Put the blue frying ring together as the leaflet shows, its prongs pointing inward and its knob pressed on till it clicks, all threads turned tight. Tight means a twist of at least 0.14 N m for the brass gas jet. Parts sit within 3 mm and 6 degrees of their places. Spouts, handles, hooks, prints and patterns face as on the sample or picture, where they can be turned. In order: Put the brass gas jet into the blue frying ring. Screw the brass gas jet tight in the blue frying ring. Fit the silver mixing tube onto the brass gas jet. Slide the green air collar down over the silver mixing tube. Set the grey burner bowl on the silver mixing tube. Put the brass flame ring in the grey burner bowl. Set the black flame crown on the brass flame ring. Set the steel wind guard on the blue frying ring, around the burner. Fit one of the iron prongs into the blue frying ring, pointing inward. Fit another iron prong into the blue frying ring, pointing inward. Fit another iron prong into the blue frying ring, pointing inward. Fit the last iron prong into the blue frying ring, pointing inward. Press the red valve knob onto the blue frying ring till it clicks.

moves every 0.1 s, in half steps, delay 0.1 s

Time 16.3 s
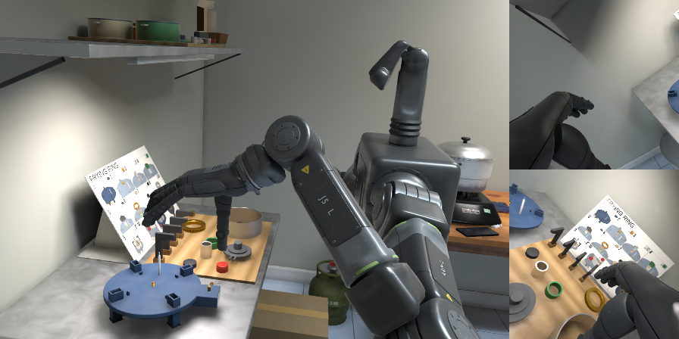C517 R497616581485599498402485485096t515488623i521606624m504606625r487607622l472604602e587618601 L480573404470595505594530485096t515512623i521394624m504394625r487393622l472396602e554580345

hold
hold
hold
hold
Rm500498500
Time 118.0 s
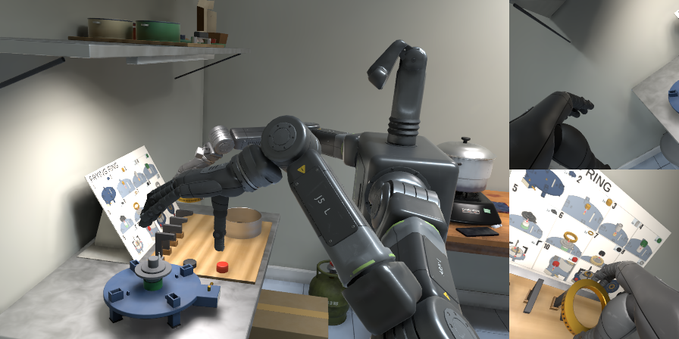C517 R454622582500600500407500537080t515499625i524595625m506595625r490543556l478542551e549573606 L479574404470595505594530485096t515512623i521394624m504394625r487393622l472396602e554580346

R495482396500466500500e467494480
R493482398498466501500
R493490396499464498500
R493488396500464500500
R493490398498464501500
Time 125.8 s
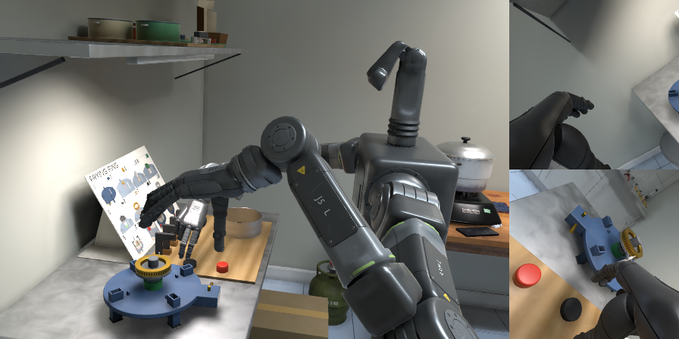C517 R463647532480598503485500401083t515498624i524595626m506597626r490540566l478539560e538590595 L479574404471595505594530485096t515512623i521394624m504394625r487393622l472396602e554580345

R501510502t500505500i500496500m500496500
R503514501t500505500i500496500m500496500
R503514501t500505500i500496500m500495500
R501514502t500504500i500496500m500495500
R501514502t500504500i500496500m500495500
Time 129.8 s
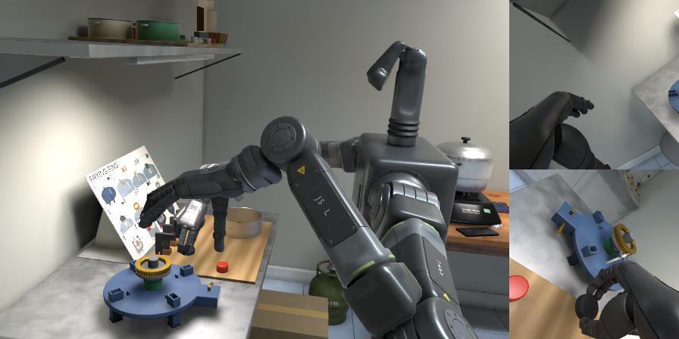C517 R461643528480598506470500405032t515521624i524568625m507568625r490543556l478542550e536586595 L479574404471595505594530485096t515512623i521394624m504394625r487393622l472396602e554580345

R479442440500536500500
R478452438498536501500
R477458436498536501500
R478462433500536500500
R478462432500536500500e451472435
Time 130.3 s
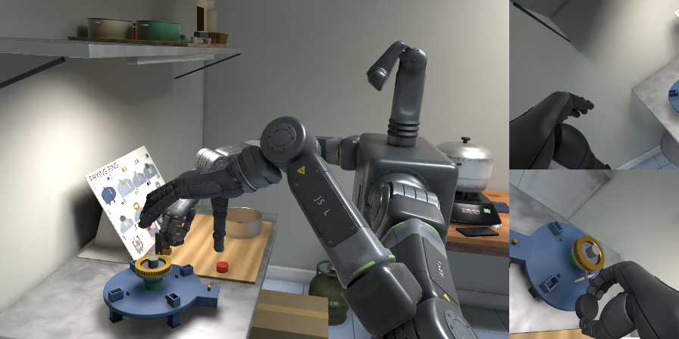C517 R455629512483598512441500419032t515521624i524568625m507568625r490543556l478542550e526578586 L478574404471595505594530485096t515512623i521394624m504394625r487393622l472396602e554580345

R476464426500536500500
R472468423498536501500
R475484424498530501500
R478498433500524500500
R487514458500516500500
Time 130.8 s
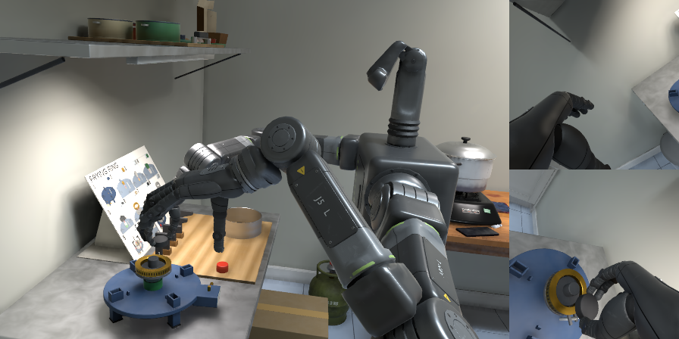C517 R448621491488598517418500442032t515521624i524568625m507568625r490543556l478542550e514573565 L478574404471595505594530485096t515512623i521394624m504394625r487393622l472396602e554580345

R494524483
R499518498
hold
hold
hold
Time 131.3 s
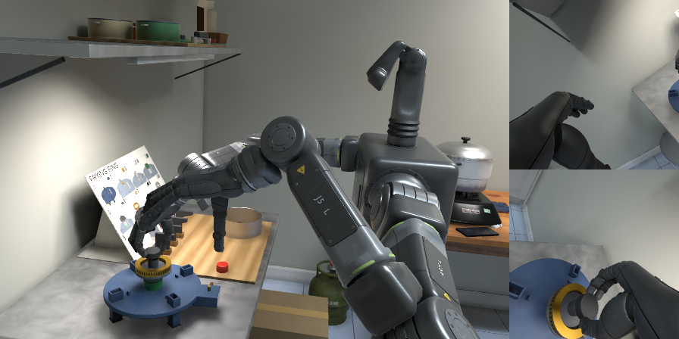C517 R445625485490598518414500448032t515521624i524568625m507568625r490543556l478542550e512576558 L478574404471595505594530485096t515512623i521394624m504394625r487393622l472396602e554579345

R502498499500502500500
hold
R504498501501500502500
R507500502499500504500
R505504502
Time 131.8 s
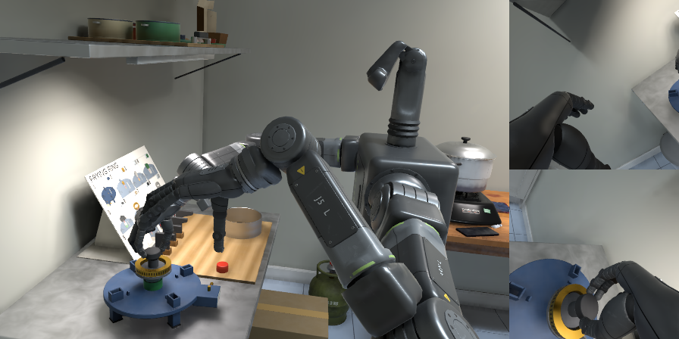C517 R446625485489598518414500449032t515521624i524568625m507568625r490543556l478542550e512576558 L478574404471595505594530485096t515512623i521394624m504394625r487393622l472396602e554579345

R503508503e500498500
R501508502
R501506502
R503508501
R503508501
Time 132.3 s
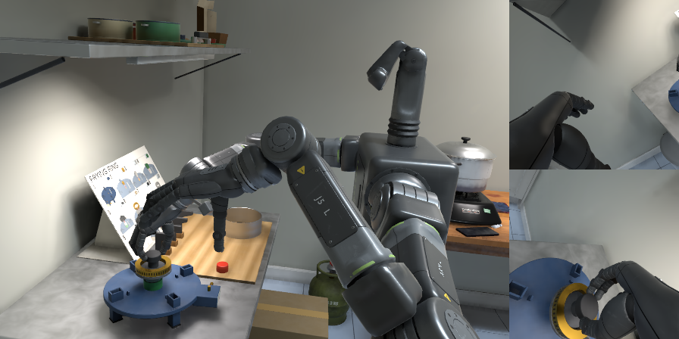C517 R446628485488598518414499449032t515521624i524568625m507568625r490543556l478542550e512576558 L478574404471595505594530485096t515512623i521394624m504394625r487393622l472396602e554579345

R503506501
hold
hold
Rt501517496i498492498m499492497
Rt500506499i499497499m500497499
R501500504t500499500i500501500m500501500
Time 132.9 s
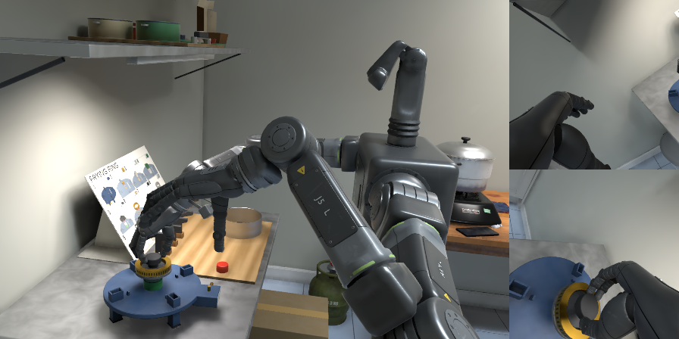C517 R446629485488598518414499449033t515521624i524568625m506568625r490543556l478542550e512577558 L478574404471595505594530485096t515512623i521394624m504394625r487393622l472396602e554579345

Rt500499500
Rt500499500i500502500m500502500
Rt500498500i500502500m500502500
Rt500495500i500507500m500507500r500499501l500499501
Ri500507500m500508500r500497503l500499503
Rt500498500r500498506l501498506
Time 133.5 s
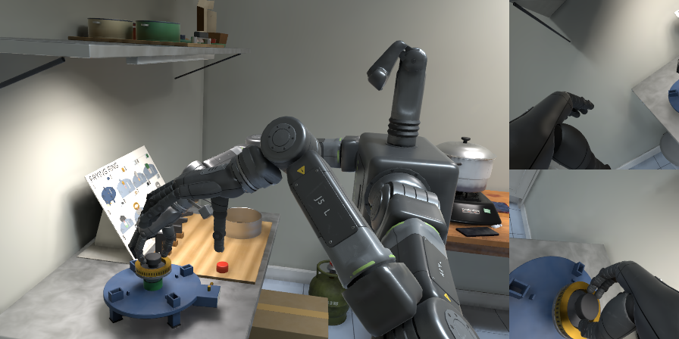C517 R446629485488598518414499449041t515517624i524573625m507573626r490542556l478541551e512577558 L478574404471595505594530485096t515512623i521394624m504394625r487393622l472396602e554579345

Rm500502500r500499504
R503494501t500501500r500500503l500500502
R504480505r500500502l500500502
R509468514499502503500r500500502
R525472540496512508500r500500502
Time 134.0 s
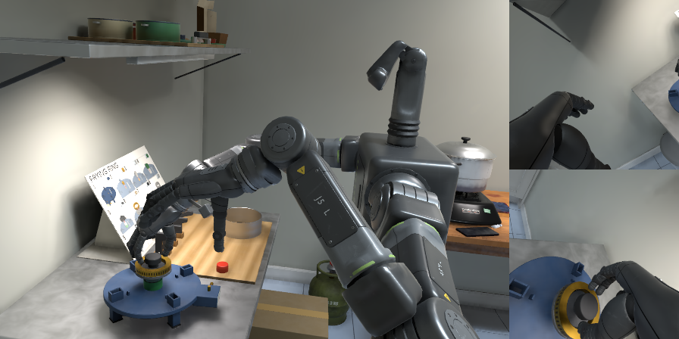C517 R446628485488598518414499449048t515515624i524578625m507578626r490540562l478540556e512577559 L478574404471595505594530485096t515512623i521394624m504394625r487393622l472396602e554579345

R540482564494522513500r500500502l500500502
R549492578493528515500r500500502
R550498580491532516500e535508568
R547504572491532516500l501500501
R544506569492532518500
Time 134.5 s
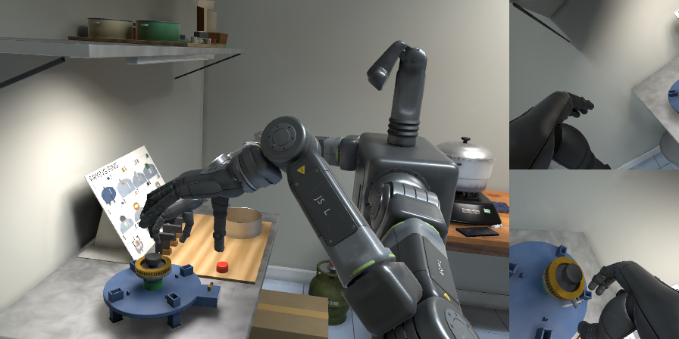C517 R455624501480597515407486467048t515515624i524578625m507578626r490540565l478539559e519577575 L479574404471595505594530485096t515512623i521394624m504394625r487393622l472396602e554579345

R541506566491532516500
R540506564491532516500
R540508564491534516500
R537508563492534513500e530518530
R537508561492532513500e528512524
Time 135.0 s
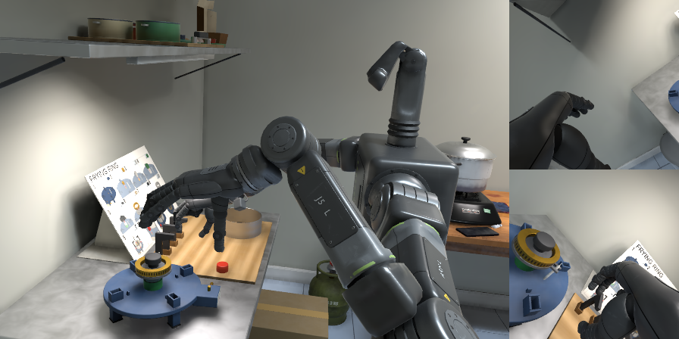C517 R466626519469594514405469499048t515515624i524578625m507578626r490540566l479539560e529584588 L479574404470595505594530485096t515512623i521394624m504394625r487393622l472396602e554580345

R536508559492532513500
R537510561491534512500
R537508561491536512500
R537506563493536509500
R537508563494536506500e526512518
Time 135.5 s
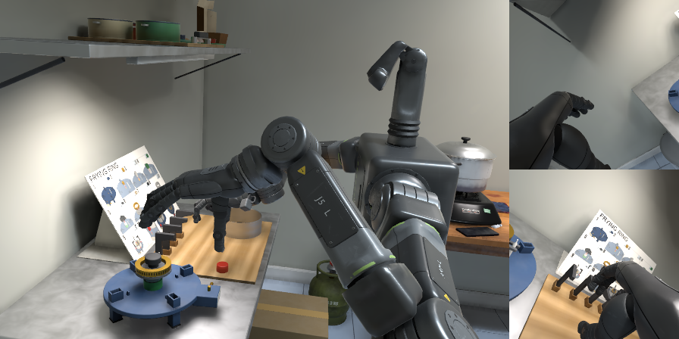C517 R475628535462591517414459531048t515515624i524578625m507578626r490540566l479539560e538589595 L479574404470595505594530485096t515512623i521394624m504394625r487393622l472396602e554580345

R538508565494536506500e524506515
R538508565496538506500
R538508565497538503500
R538508565498536501500e521496516
R535510564497534499500e502446516
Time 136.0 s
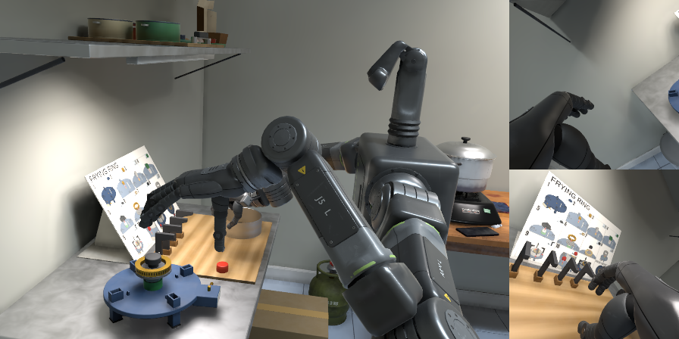C517 R486630552464590525432456559048t515515624i524578625m507578626r490540566l479539560e545592600 L479574404470595505594530485096t515512623i521394624m504394625r487393622l472396602e554580345

R533508563499532498500e483402510
R537508569501534497500e486400507
R542512576503538497500e496422508
R545518579503536497500e509450507
R542520576504530494500e522476513
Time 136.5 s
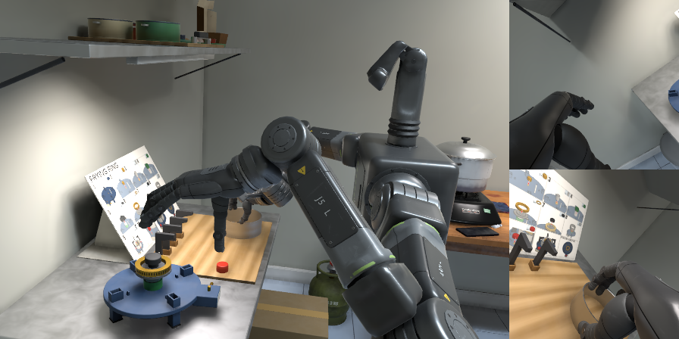C517 R496633571475590535454457578048t515515624i524578625m507578626r490540566l479539560e545573603 L479574404471595505594530485096t515512623i521394624m504394625r487393622l472396602e554580345

R534524560502522495500e524496515
R522526539501514497500e521518512
R511518519
R503508508502502499500
hold
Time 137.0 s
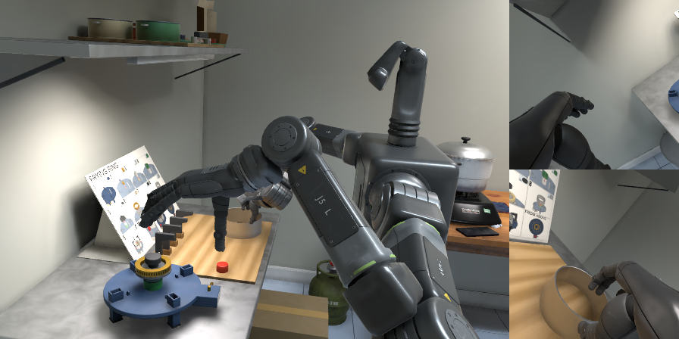C517 R505639584484590541468456584048t515515624i524578625m507578626r490540566l479539560e550572607 L479574404470595505594530485096t515512623i521394624m504394625r487393622l472396602e554580345

hold
hold
hold
R501506502t500503500i500497500m500496500
R501514502t500505500i500495500m500495500
R502520499t500505500m500495500
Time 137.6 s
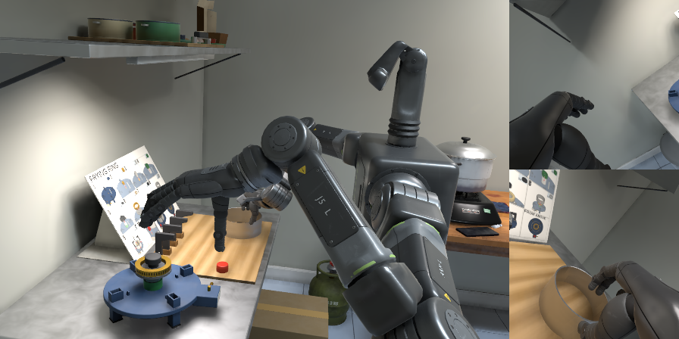C517 R504640585484590541468456584047t515516624i524578625m507577626r490540566l479539560e550573606 L479574404470595505594530485096t515512623i521394624m504394625r487393622l472396602e554580345

R502522499t500504500i500496500m500495500
R500524500499500498500t500504500i500496500m500495500
R500526500t500504500i500496500m500494500
R500526500t500504500i500496500m500494500
R500524500t500504500i500496500m500494500
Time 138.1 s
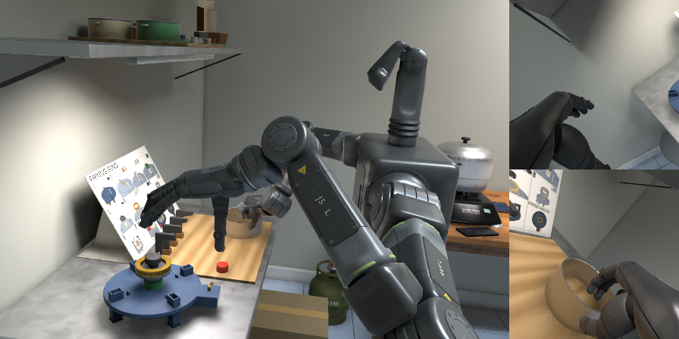C517 R505646584485590541467456584032t515523624i524570625m507569626r490540566l479539560e548576605 L479574404470595505594530485096t515512623i521394624m504394625r487393622l472396602e554580345

R500520500t500504500i500496500m500494500
R500516500t500504500i500496500m500494500
Rt500504500i500496500m500494500
Rt500505500i500496500m500494500
Rt500505500i500496500m500494499
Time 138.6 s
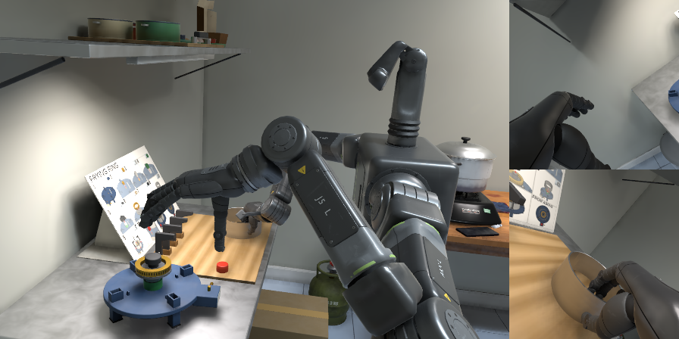C517 R505651584485590541467456584018t515528624i524564625m507559626r490540566l479539560e547579604 L479574404470595505594530485096t515512623i521394624m504394625r487393622l472396602e554580345

Rt500505500i499496500m500494499
Rt500505500i499496500m500499500
Rt500505500i500495500
Rt500505500i500496500
Rt499500500i500495500
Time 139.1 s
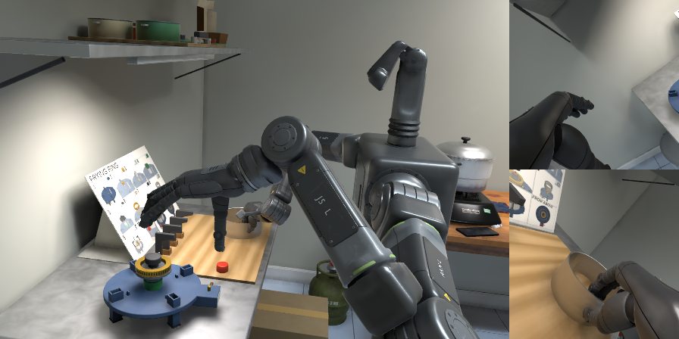C517 R505651584485590541467456584005t515536625i524558625m507554626r490540566l479539560e547579604 L479574404470595505594530485096t515512623i521394624m504394625r487393622l472396602e554580345

Ri500495500
Rt500503499i500497500m500498499
Rt502520493i498493497m499491496r500500499l500500499
Rt505536483i496485492m498484491r500500497l500500497
Rt507544473i495480488m498480487
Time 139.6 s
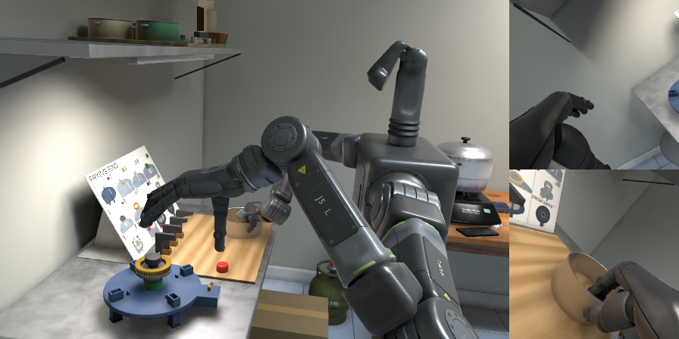C517 R505651584485590541467456584001t515537624i524553626m507553625r490540565l479539560e547579604 L479574404470595505594530485096t515512623i521394624m504394625r487393622l472396602e554580345

Rt506542474i495480489m497480487r500500497l501500497
Rt506541475m497479487r500500497
Rl501501498
Rm498478486r500500497l500500498
hold
Rr499501497l500500498
R500496500
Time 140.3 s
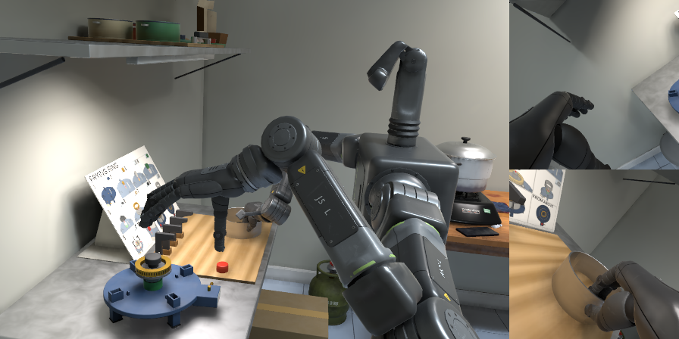C517 R505651584485590541467457584000t515540624i524553625m506553625r491540559l479539554e547579604 L479574404470595505594530485096t515512623i521394624m504394625r487393622l472396602e554580345

hold
Rr500501499l500501499
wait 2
R500484500r500501499l500501499
R500466500e504480505
R500448500e506470506
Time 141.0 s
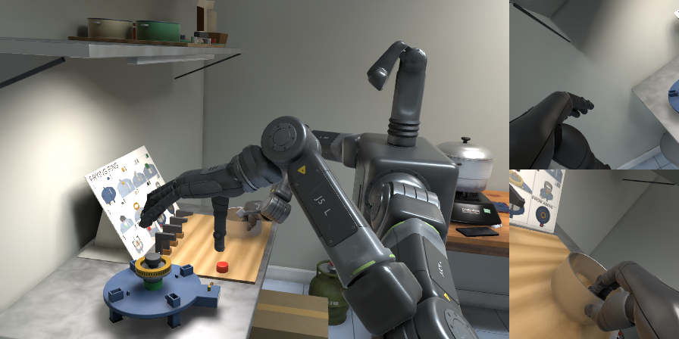C517 R505649584485590540467457584000t515540624i524553625m506553625r490542556l478541552e548578605 L479574404471595505594530485096t515512623i521394624m504394625r487393622l472396602e554580345

R499438498e510466509
R495422485501494502500e503454503
R491416469503486501500e490442495
R483424451502482499500e472436480
R475438437502480499500e457444469
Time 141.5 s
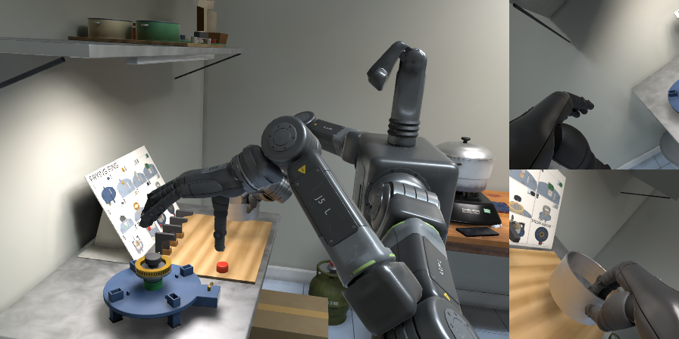C517 R503631580482590539462457582000t514540624i524553625m506554626r490542556l478542551e549567606 L479574404470595505594530485096t515512623i521394624m504394625r487393622l472396602e554580345

R471450425503478501500e447454459
R469460420503476501500m498477485r500501500e445468454
R469466418501476502500e446474451
R469472418500474500500e451480447
R468478416501474502500e453484451
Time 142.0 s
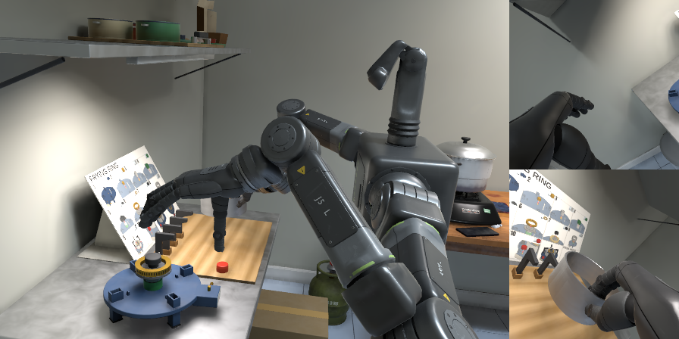C517 R495619558474590534445457572000t514540624i524553625m507554626r490543556l478542551e536556595 L479574404470595505594530485096t515512623i521394624m504394625r487393622l472396602e554580345

R468480416501472502500e456484443
R468478416501472502500e460458436
R468480416501472502500t508540476m497476484e465460438
R468480416501472502500e470474447
R469480418501470502500e476482451
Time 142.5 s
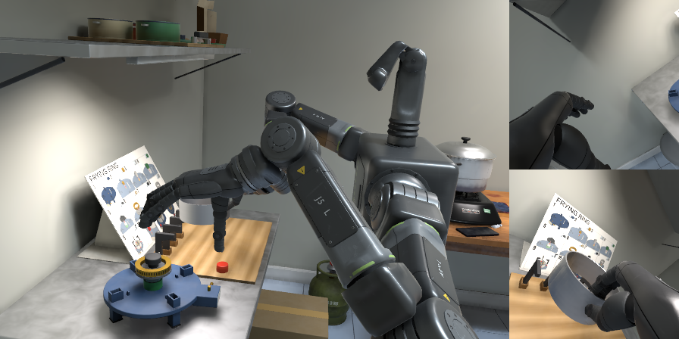C517 R485615535466590527429457555000t515540624i524553625m507554626r490543556l478542551e525548579 L479574404471595505594530485096t515512623i521394624m504394625r487393622l472396602e554580345

R469480418501472502500e478486455
R469480418499472503500e480492456
R468482416499472503500e481490454
R468482416501474502500e483488451
R468482416501476502500
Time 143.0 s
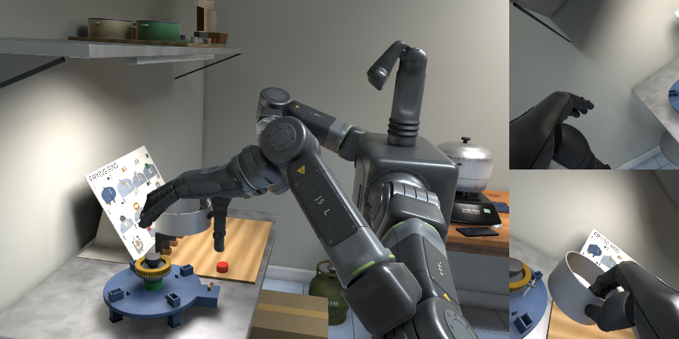C517 R476611511460590517417457535000t515540624i524553625m507554626r490543556l478542551e519545567 L479574404471595505594530485096t515512623i521394624m504394625r487393622l472396602e554580345

R469486418499476503500
R469492418499478503500
R471500423499482503500
R475508435499486503500
R483516451499488503500
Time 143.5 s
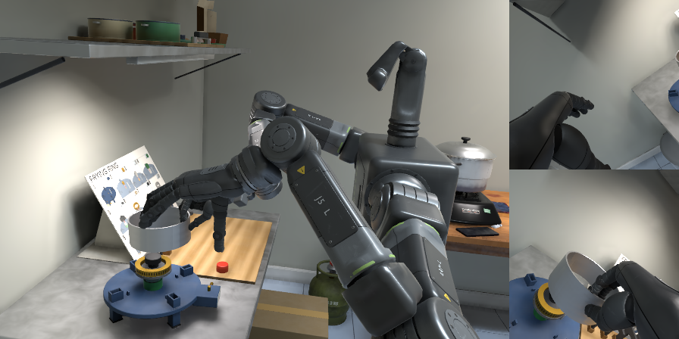C517 R467610488458590509412457518000t515540624i524553625m507554626r490543556l478542551e514546554 L478574404471595505594530485096t515512623i521394624m504394625r487393622l472396602e554579345

R491522469499492503500
R498522488
R501512497m497475482
hold
hold
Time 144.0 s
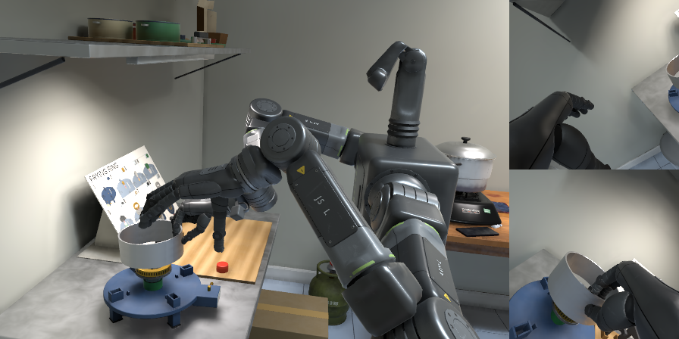C517 R464615482458590507411457514000t515540624i524553625m507554626r490543556l478542551e511552549 L478574404471595505594530485096t515512623i521394624m504394625r487393622l472396602e554579345

R503496503501498504500
hold
hold
hold
hold
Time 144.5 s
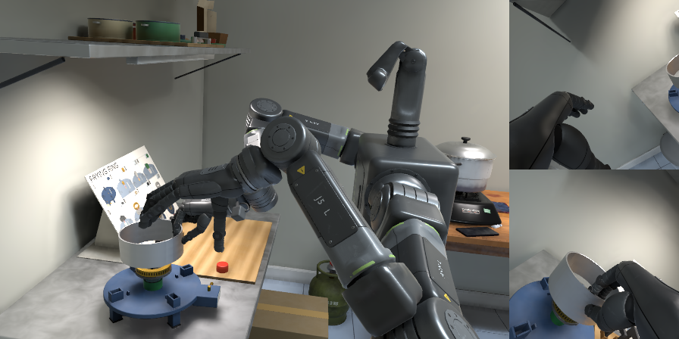C517 R464615482457590507411456513000t515540624i524553625m506553625r490543556l478542551e511551549 L478574404471595505594530485096t515512623i521394624m504394625r487393622l472396602e554579345

hold
R503496503
hold
Rt509539476
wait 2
R503506503499500504500
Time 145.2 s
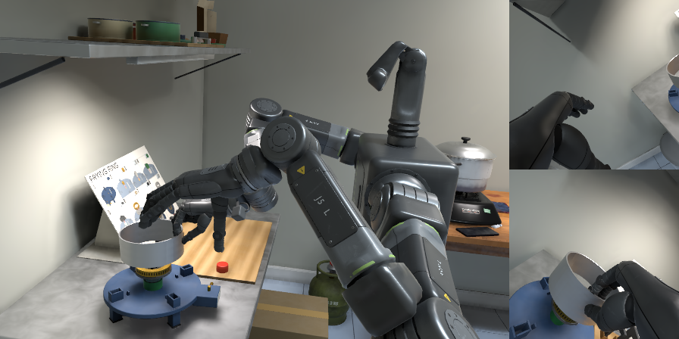C517 R464615483457590507411456513000t515540624i524553625m506553625r490543556l478542551e511551549 L478574404471595505594530485096t515512623i521394624m504394625r487393622l472396602e554579345

R504518505500500506500e496510489
R506528506501500508500e495514485
R506530506501500508500
R506536504501500508500
R503538503501500508500e492546494
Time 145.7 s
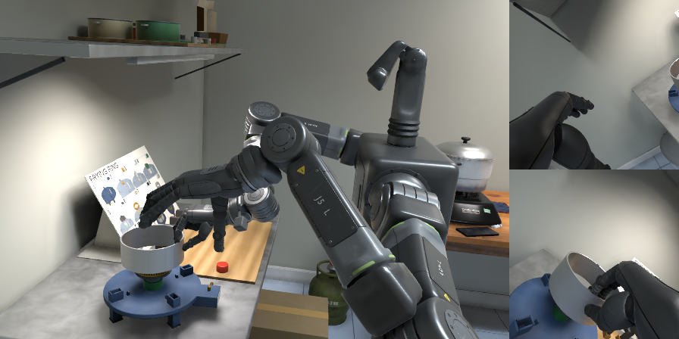C517 R465621483453588507413453513000t515540624i524553625m506553625r490543556l478542551e510555547 L478574404471595505594530485096t515512623i521394624m504394625r487393622l472396602e554579345

R501536504e491554499
R501532504e496542501
R503526503e498536501
R503518501e499528496
R503508501e499518498
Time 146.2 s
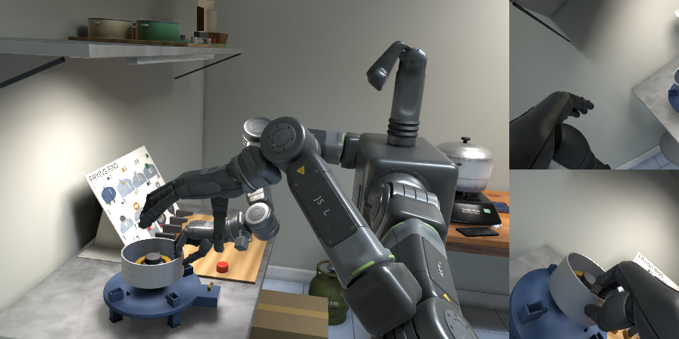C517 R465631484451587508414451513000t515540624i524553625m506553625r490543556l478542551e509566548 L478574404471595505594530485096t515512623i521394624m504394625r487393622l472396602e554579345

Re499508498
hold
hold
R503502501
R503510501500500500500
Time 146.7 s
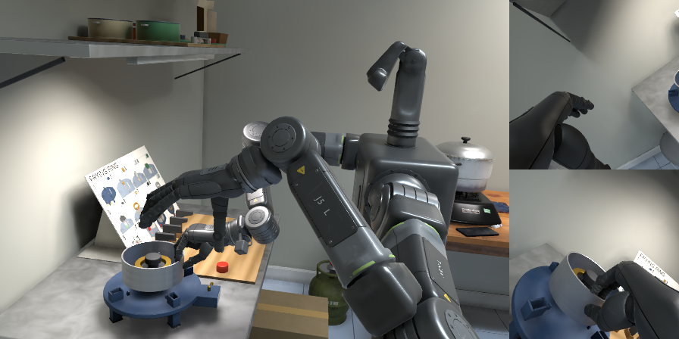C517 R465633484451587508414450513000t515540624i524553625m506553625r490543556l478542551e509568548 L479574404471595505594530485096t515512623i521394624m504394625r487393622l472396602e554579345

R503514501501500497500t508539477i495479489m497475481
R500514500501500497500
R503514501
R503514501500500500500e501520496
R503512501e501524504
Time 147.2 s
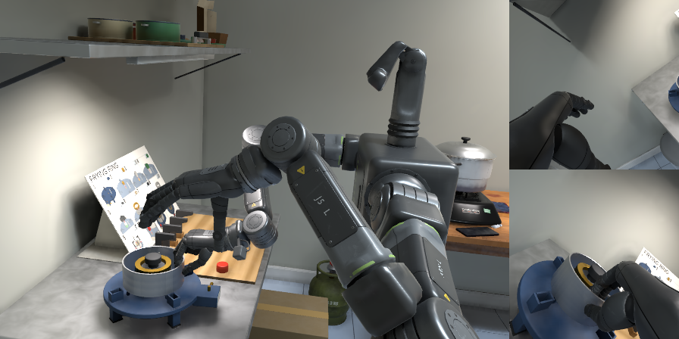C517 R465637483453588508413453513000t515540624i523553625m507553625r490543556l478542551e509571547 L478574404471595505594530485096t515512623i521394624m504394625r487393622l472396602e554579345

R501510502e502526506
R501506504
hold
hold
R503500503502502499500t505530485i497484493m498481487
